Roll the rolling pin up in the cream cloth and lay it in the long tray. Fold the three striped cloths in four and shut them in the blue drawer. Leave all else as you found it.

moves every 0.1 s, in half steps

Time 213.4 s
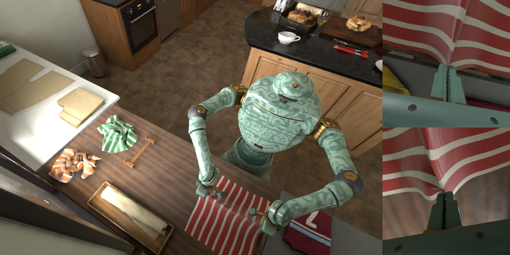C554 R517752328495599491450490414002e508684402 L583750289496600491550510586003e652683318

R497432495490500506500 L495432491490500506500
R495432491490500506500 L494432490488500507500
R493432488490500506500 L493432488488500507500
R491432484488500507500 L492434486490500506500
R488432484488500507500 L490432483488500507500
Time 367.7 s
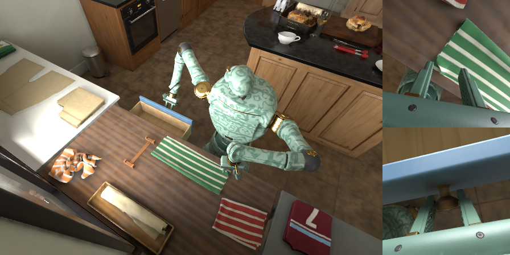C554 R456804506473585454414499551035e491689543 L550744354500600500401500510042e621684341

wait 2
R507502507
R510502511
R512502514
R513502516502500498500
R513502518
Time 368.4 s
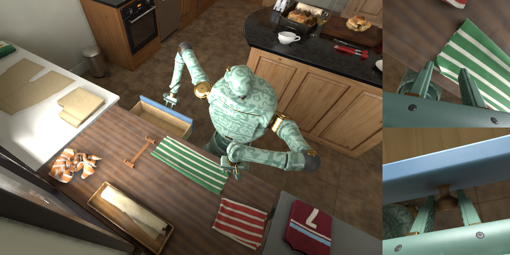C554 R457804507472585454414499551035e491689543 L550744354500600500401500510042e621684341

R513502518504500497500
R513502516
R511500517
R513500518502500498500
R513500518
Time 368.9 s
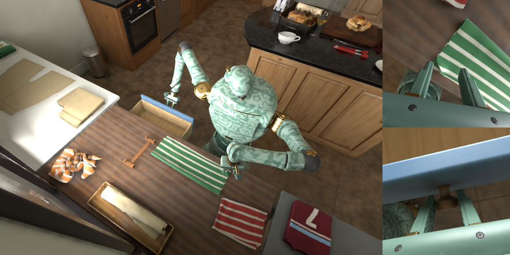C554 R459804510473585455414499550035e491688542 L550744354500600500401500510042e621684341

R513500518
R511500519
R511500519
R511500519
R511500519
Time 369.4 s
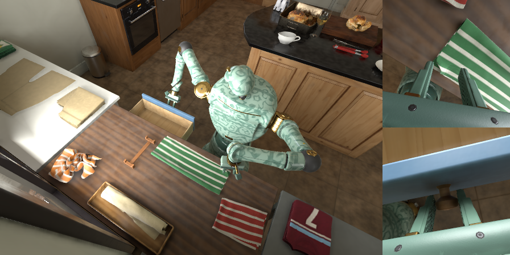C554 R460804512473585454414499550035e491687542 L550744354500600500401500510042e621684341

R511500519
R511500519
R511500519
R511500519
R511500519
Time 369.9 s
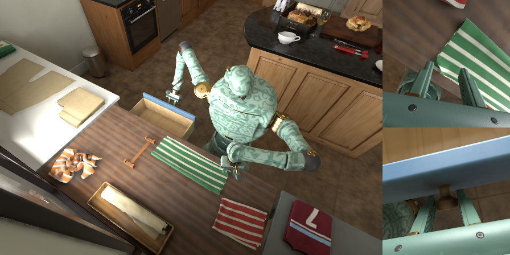C554 R462804515473585454413500550035e492687542 L550744354500600500401500510042e621684341

R511500519
R511500520
R511500519
R511500519
R511500519
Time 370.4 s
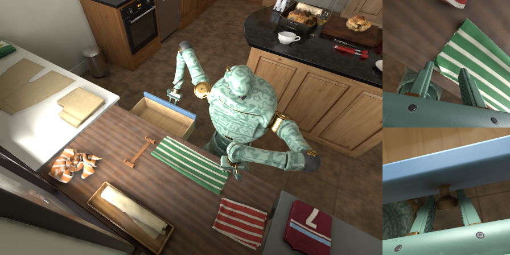C554 R464804518473585454413500550035e492687542 L550744354500600500401500510042e621684341

R511500520
R511500519
R511498519
R511498519
R511498519
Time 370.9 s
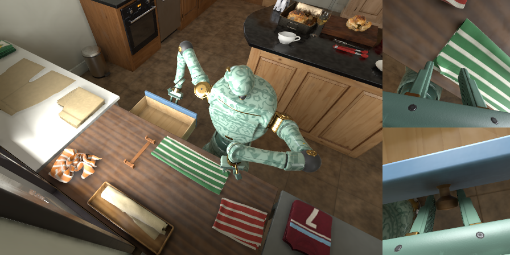C554 R465804521473585454413500550035e492686542 L550744354500600500401500510042e621684341

R511498519
R511498520
R511498520
R511498519
R509498519
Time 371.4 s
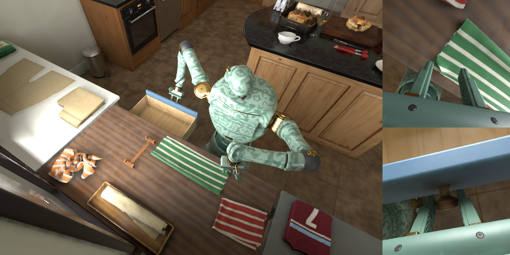C554 R467804523473585454413500550035e493686542 L550744354500600500401500510042e621684341

R511498519
R511498520
R511498519
R509498519
R509498519
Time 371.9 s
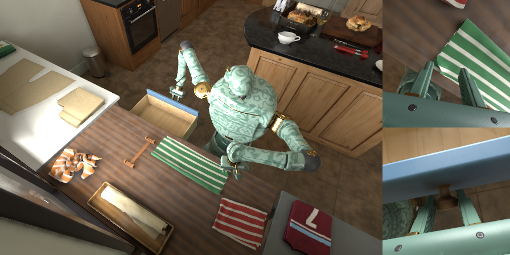C554 R468804526473585454413500550035e493686543 L550744354500600500401500510042e621684341

R511498520
R511498520
R509498521
R509498519
R509498519
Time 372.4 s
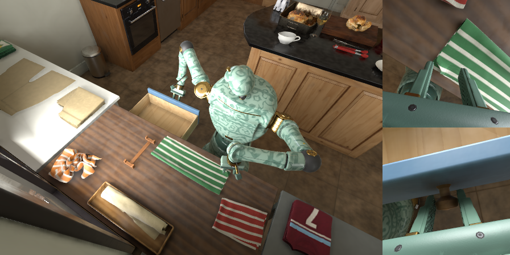C554 R470804529473585454413500550035e494687543 L550744354500600500401500510042e621684341

R509498521
hold
hold
hold
Re528498510
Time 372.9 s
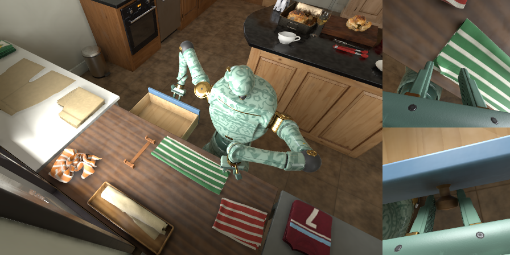C554 R471804530473585454413500550035e494687543 L550744354500600500401500510042e621684341

B497500500
B494500500
B491500500
B489500500
B488500500
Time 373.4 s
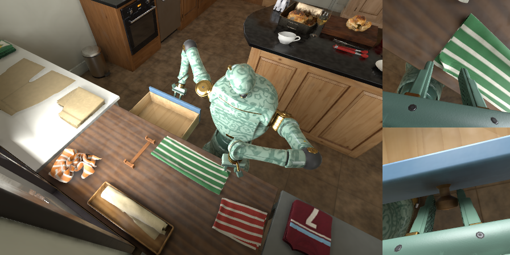C554 R473804533474585454413500550035e499687547 L552744358500600500401500510042e623684344

B487500500
B485500500
B485500500
B486500499
B487499499
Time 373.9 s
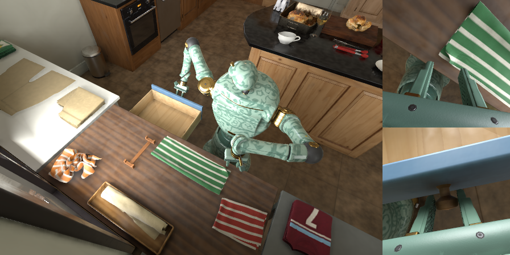C554 R477804540474585454413500550035e503687554 L556744365500600499401500511042e627684351

B489499500
B491500500
R503500504500500500500 B502500500
R506500509
hold
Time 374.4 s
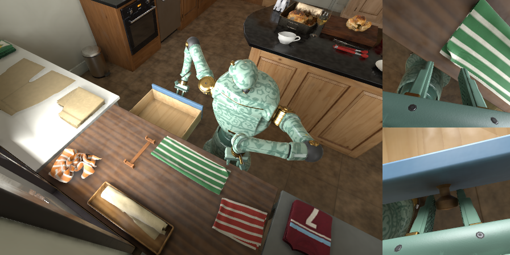C554 R477804541473584453413500550035e504687556 L556744366500600499401500511042e628684352

hold
hold
hold
hold
hold
hold
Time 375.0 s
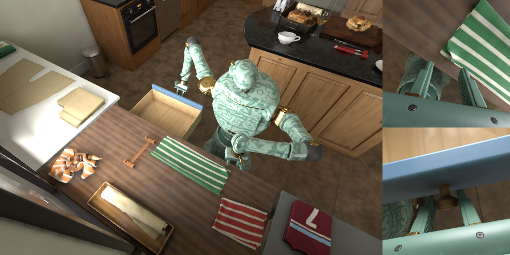C554 R477804541473584453413500550035e504687556 L556744366500600499401500511042e628684352

hold
R500500500
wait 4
R500500500500500500510
hold
hold
hold
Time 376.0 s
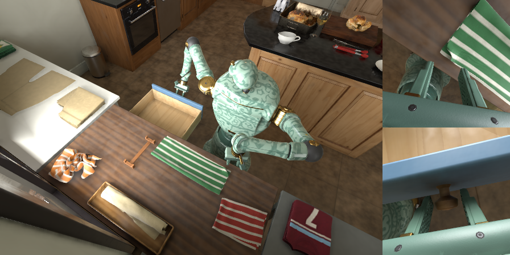C554 R477804541473584454413500550045e503687556 L556744366500600499401500511042e628684352

R500498502500500500513
R503494504
R505486507
R508476513e496480490
R511470517e490474485
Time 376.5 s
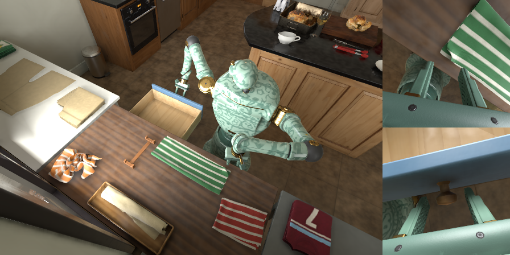C554 R478801542473585454413500550058e503685555 L556744366500600499401500511042e628684352

R511468517e492474485
R511470517e494478485
R506482511
hold
hold
hold
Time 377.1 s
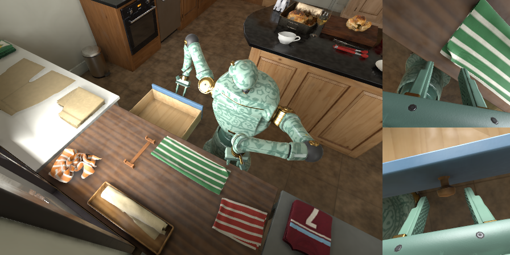C554 R480796545473585454413500550058e502680552 L556744366500600499401500511042e628684352

hold
R500496500e488496498 L500502500
R500490500e477490496
R502482500498500500500e475484496 Le498492502
R502476500e475480496 Le499490504
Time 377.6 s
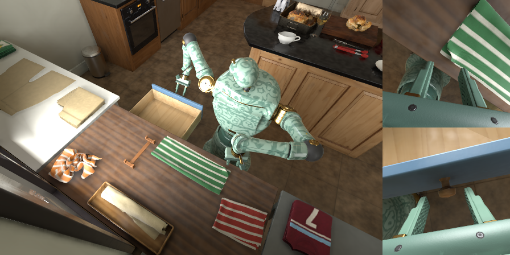C554 R480793545473584453413500550058e498678551 L556744366500600499401500510042e628683353

R500472500e475474496 Le499486504
R500468500e475468498 Le499484506
R500464500e477464498 Le499480506
R502460500e479462497 Le499480506
R500458500e481460497 L502502500e499482506
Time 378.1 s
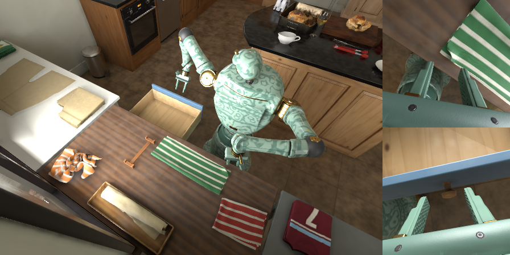C554 R480783545473584453413500550058e492669550 L556744366500600499401500510042e627678354

R500458500e484460499 Le499480508
R500458500e484460499 L500500502e497480509
R502460500e484462501 Le497480509
R502462500e486464500 Le497480509
R500468500e488470498 L502498502e499482506
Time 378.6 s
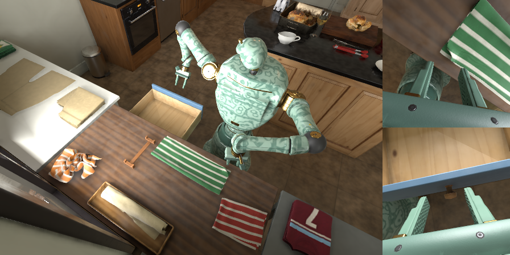C554 R480773545473584453413500550058e488659549 L556744366500600499401500510042e627673357

R500472500e487476494 L502498500e499486506
R500476498e487480492 Le499490504
R500482498e485488492 L500496500e499492504
Re485496492
hold
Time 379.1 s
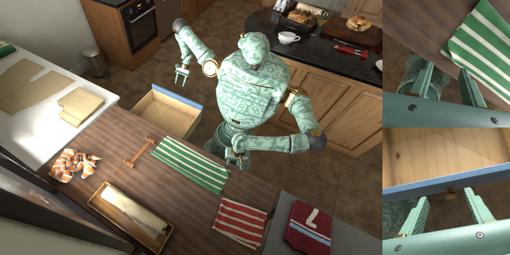C554 R480768545473584453413500550058e484654548 L556744366500600499401500510042e626670358

hold
hold
hold
R490492489502500498500 L500498502500510500500
R476486475504500497495 L498498502500518500500
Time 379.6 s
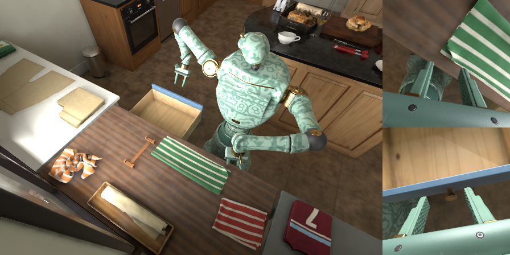C554 R478768544474585454413500550058e483654547 L556744366500600499401500515042e626670358

R464482461506500497500 L496500503500526500500
R460480454508500497494 L497500505500532500500
R460478450508500497500 L495498505502536500500
R461476447508502497497 L495498505502536500500
R463478447508502497500 L495498507500534500500
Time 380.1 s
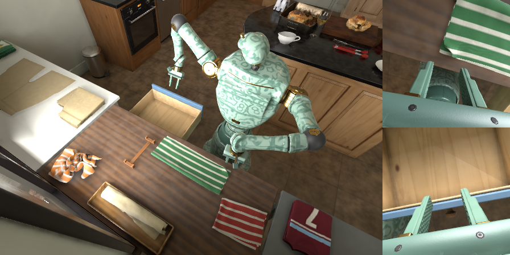C554 R469763532476588460414500551047e483644538 L555744367500600500409500541042e625669358

R463478445506500497497 L495498507500534500500
R463478445505500495500 L495500507500534500500
R465478443507502495500 L493500507500534500500
R469478442508502497500 L493498507500536500500
R471478442506500497500 L493498507500536500500
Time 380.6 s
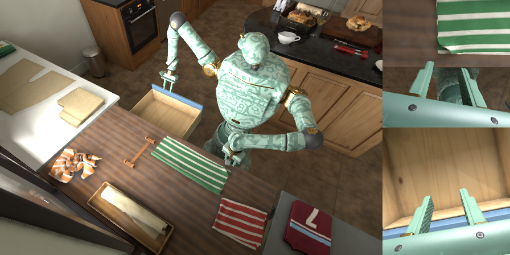C554 R458757515480592467414500551044e482636527 L553744369500600500429500571042e622668359

R472478440506500497500 L493498507500534500500
R478480435508500497500 L491500507500534500500
R479480432508500497500 L491500507500536500500
R483478432505500495500 L491498509500534500500
R487478429505500495500 L489498510500534500500
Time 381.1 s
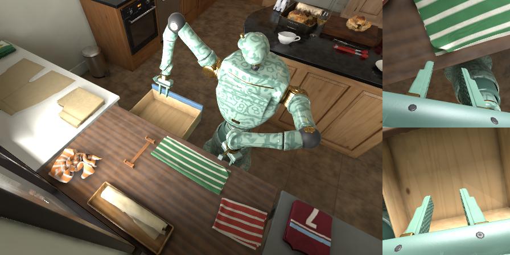C554 R453752498484595473414500551044e481630512 L550744371500600500455500589042e620668359

R491480429506500497497e504484435 L489498510500534500500
R494484438506500497497e507488470 L491500507500528500500
R496486450504500497500e508492499 L493498507500524500500
R495486454504500497500e505496507 L495498509500522500500
R495488458e503498506 L495498507500518500500
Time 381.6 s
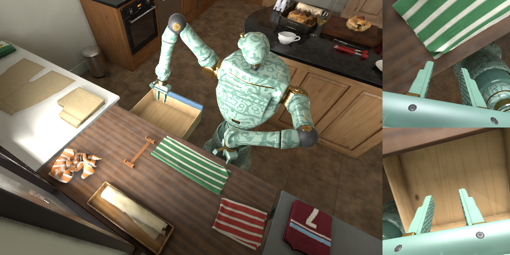C554 R451748483488597478414500551041e482627504 L548744373500600500479500598042e617667360

R494490462e502500502 L495500505500516500500
R496494476500500500500e500500500 L496500503500510500500
hold
hold
hold
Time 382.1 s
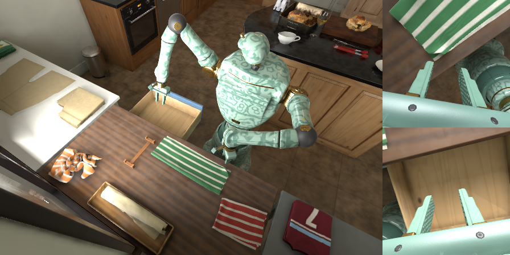C554 R450747479488597479414500551041e482627503 L547744374500600500484500599042e616667361

hold
hold
R498500498498504500500
R493500495492508501500
R486500490486514500500
R480500487480518501500
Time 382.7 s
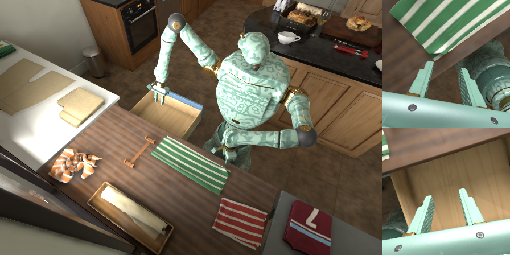C554 R448748477486595473418504557041e481629508 L547744373500600500484500599042e616667361

R475502482476522502500
R472506478474526500500
R471508472469528497500
R470512464467532495500
R473516456464534491500
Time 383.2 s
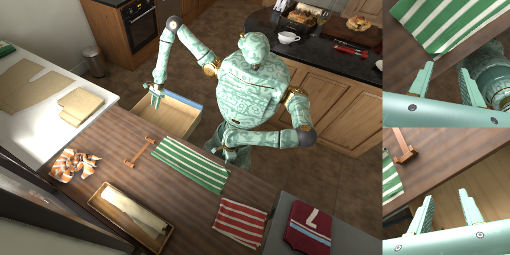C554 R441750469478586453436524573041e477640525 L547744374500600500484500599042e616667361

R477520445462534488500
R483522432461532484500
R491524416462530478500e470616539
R504524398463526473500e469624521
R517518376465520469500e465628495
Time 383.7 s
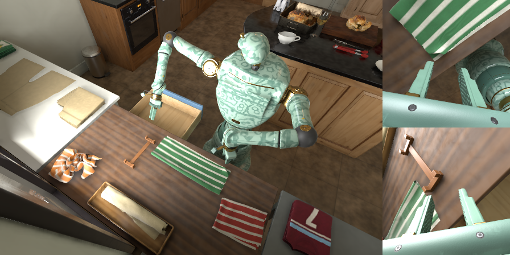C554 R438756450477572434462556574041e469669538 L547744374500600500484500599042e616667361

R532508357468512467500e463622469
R550494340470506466500e463614443
R566482330474498466500e463602419
R577476334485492466500e468586398
R589484346497486468500e471564381
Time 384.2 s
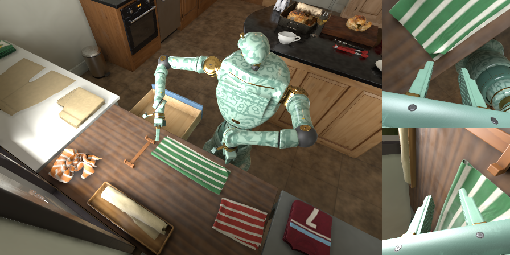C554 R454754404499559419489580559041e459698520 L547744374500600500484500599042e616667361

R600506367514482472500e479548370
R604516392527472481500e489530366
R601520419538460496500e499508363
R579516449541450518500e504482372
R551508474541444532500e509460387
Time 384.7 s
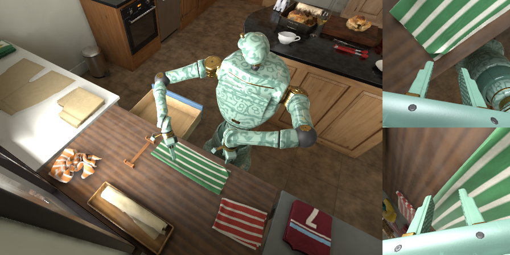C554 R478759381523581445467559574041e457703485 L547744373500600500484500599042e616667361

R527496490540444536500e513448401
R512482500536450535500e517442412
R503470506536454533500
R495464509533462529500
R493460509528468526500
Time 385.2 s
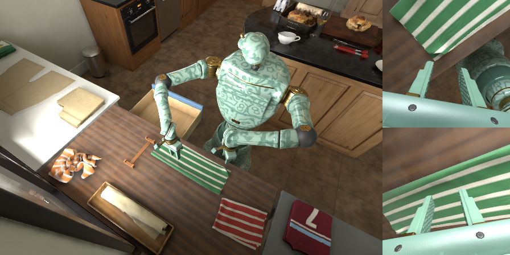C554 R480753381512598483425520563041e461688463 L548744373500600500484500599042e616667361

R491458509525474520500
R491460509521480517500
R493466509516484514500
R495474507511490508500
R497484505507494505500
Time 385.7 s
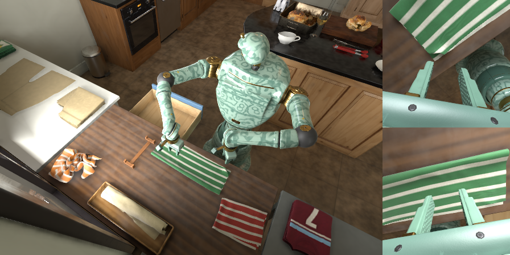C554 R478745383501600498415502552041e466678455 L548744373500600500484500599042e616667361

hold
hold
hold
E513501
E539503
E574506
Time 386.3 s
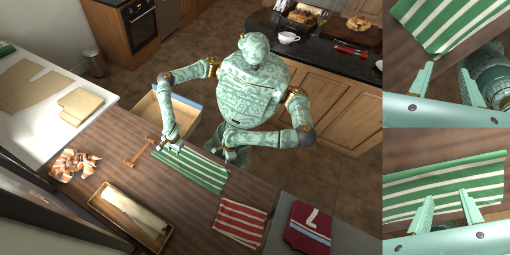C554 R477744383500600500414500551041e467677454 L547744373500600500484500599042e616667361

E606508
E628510
E635510
E626510
E603508
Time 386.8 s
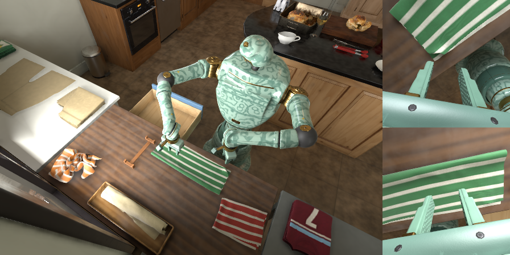C554 R477744383500600500414500551041e467677454 L547744373500600500484500599042e616667361

E568505
hold
hold
hold
hold
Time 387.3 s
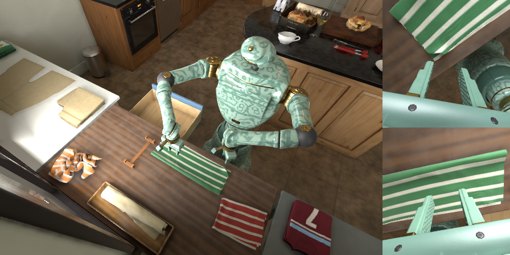C554 R477744383500600500414500551041e467677454 L547744373500600500484500599042e616667361

hold
hold
R503498497 L496498504501510501500
R506498494 L493498507501520501500
R508500491 L489500512500528500500
R508502488 L485500513500534500500
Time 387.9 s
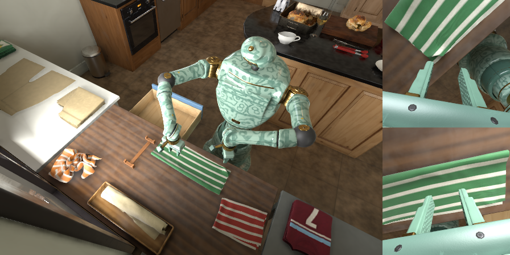C554 R479744382500600500414500551041e467677453 L546744375500600500500500600042e614667361

R508502488 L483500515500538500500
R511504488 L483502515500538500500
R511504488 L483502515500536500500
R510504490 L482504513500536500500
R510504490 L482504513500536500500
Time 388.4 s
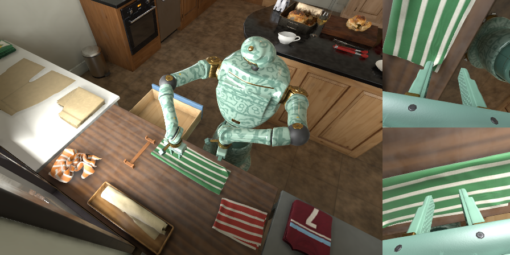C554 R481745379500600500414500551041e470678450 L541745379500600500534500594042e609667363

R508506488 L483504515500536500500
R507508490 L483504515499536501500
R510508490 L483506515500536503500
R510508490 L482506513500536500500
R508508491 L481506515500536500500
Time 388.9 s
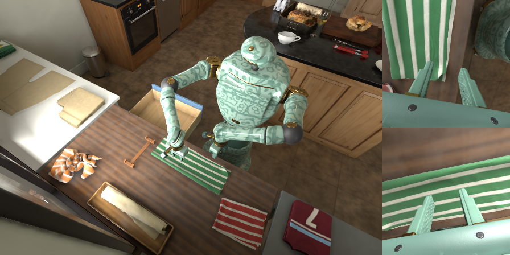C554 R483748375500600500414500551041e472680446 L536746382500600500564500577042e603668365

R510510493501500499500 L481506515500536500500
R510510493 L482506516500538500500
R508508491 L481506515500538500500
R510508493 L481508515500536500500
R510510493 L481508515500536500500
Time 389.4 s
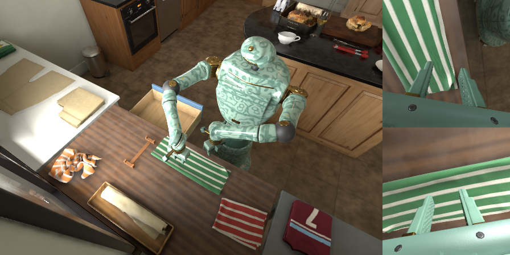C554 R486751373501600501414500551041e474682444 L530749386500600500586500550042e597669368

R510512493 L479508513501536501500
R510512493 L479508513501536501500
R510510493 L479508516500536500500
R510510493 L478510517500536500500
R510510493 L476510516499536501500
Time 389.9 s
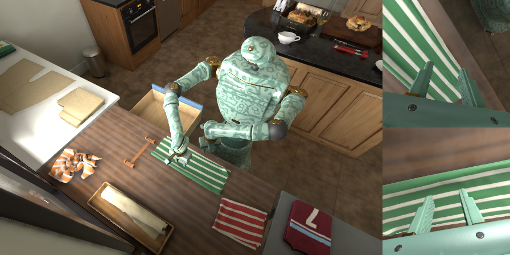C554 R488754371501600500414500551041e476684441 L524751390500600501598500518042e591672371

R511512494 L475512515499536501500
R513514493 L475514518500536500500
R513516493 L474518519500538500500
R510516493 L475518518500538500500
R510518493 L476522516500536500500
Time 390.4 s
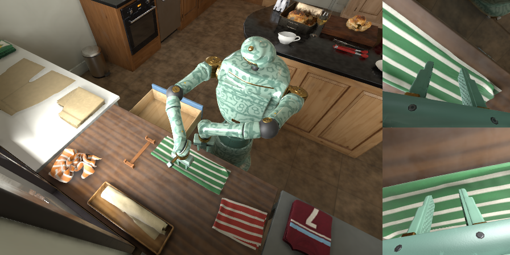C554 R490758369501600500414500551041e479687439 L518755394500600500599500487042e584675376

R510522496 L476526516500536500500
R508526497 L478528515499536501500
R506530497 L479534513499536501500
R504542498 L480548512500532500500
R501552499 L485558510500526500500
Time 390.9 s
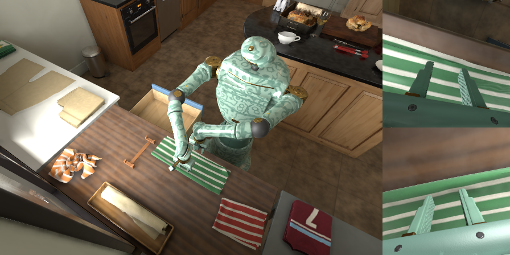C554 R492768368501600501414500551041e481692437 L512766398500600500589500454042e578683382

R501552501 L489556509501518501500
R499538501 L496542504
R501520501 L500522503499502501500
R501506501
L501500501
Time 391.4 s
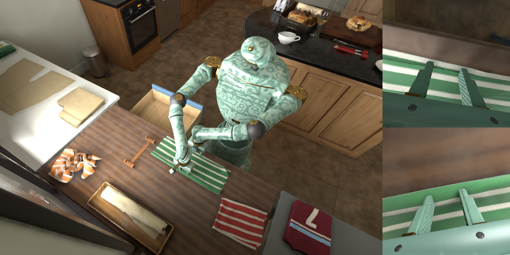C554 R492775368501600500414500551041e483697436 L510774399500600500586500448042e576689384

L501500501500500500500
R500500500 L500500500
R500506500500500503500 L498508496
R500514500 L497514494
R500514500 L498514496
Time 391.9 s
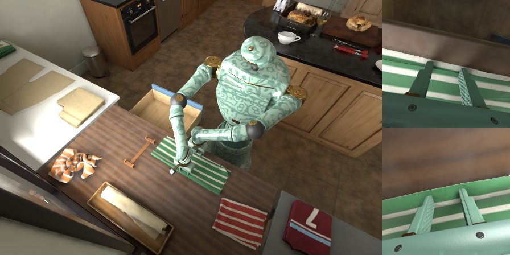C554 R492777368500600500414499551041e483698436 L510776398500600500586500448042e575691385

R500510500 L500508500
R500506500 L500506500
R499506501
R499506501
L500504500
hold
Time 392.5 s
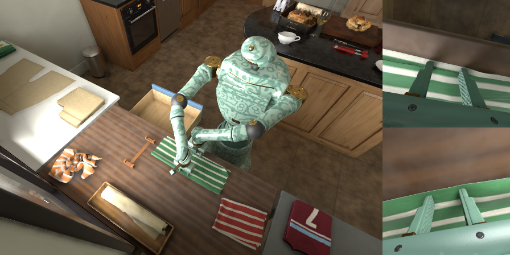C554 R492778368500600500414500551041e484699435 L510776398500600500586500448042e575691385

R500506500500502500494 L500504500500498500493
hold
L500506500
R499504501
R499504501501500501495 L500504500501500499495
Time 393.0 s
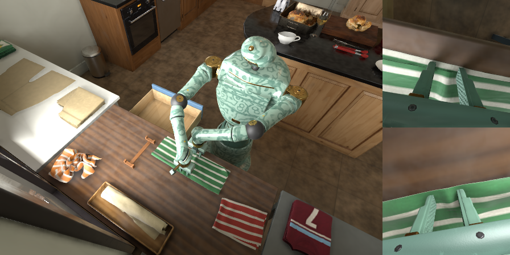C554 R492778368500600500415500552035e484699435 L510776398499600500586501449035e575692385

R499506501
R499506501500500500494 L501504501500500500494
hold
R499504501500500500494 L500506500500500500495
hold
